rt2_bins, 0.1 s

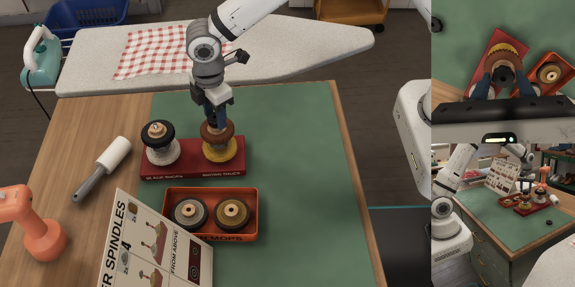R 641 42 175, 0 0 -100, -59 81 0, 47. Base. Camera 542 739 903, 10 -64 -76, -99 -3 -10

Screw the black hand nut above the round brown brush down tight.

0 128 128 128 128 128 171 146 128 128 128
